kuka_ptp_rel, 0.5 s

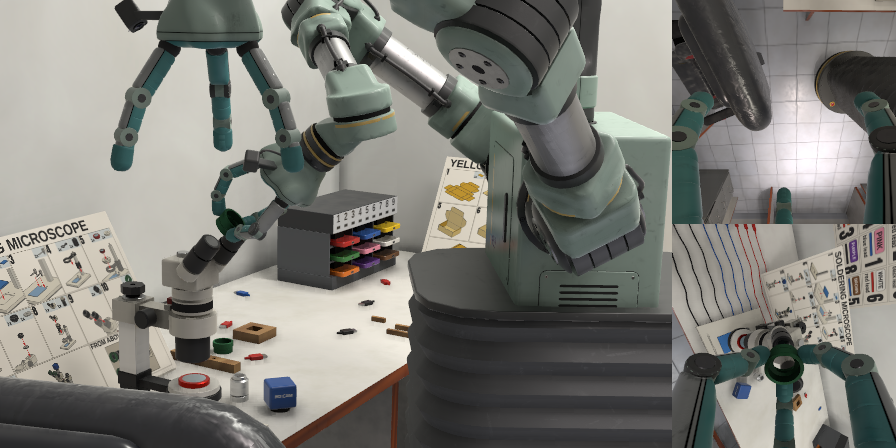R joints 127 6 -105 126 -140 120 -33, 453 -42 343, 70 -28 -65, 11 -86 49, 31, tips 0 -24 144, 21 12 145, -20 12 145. L joints 151 50 -126 76 -120 149 -131, 426 421 505, -1 0 -100, 0 -100 0, 142, tips 0 82 147, 71 -41 147, -71 -41 147. Torso joints 335. Base. Camera 317 1349 638, 0 -98 -21, -100 0 2

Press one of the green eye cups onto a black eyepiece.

R: PTP_REL {A1 0.00, A2 0.37, A3 -0.16, A4 0.28, A5 -0.12, A6 -0.12, A7 0.00}
R: GRIP(16.6)
R: SET_index({index_x -0.4, index_y 1.3, index_z -1.0})
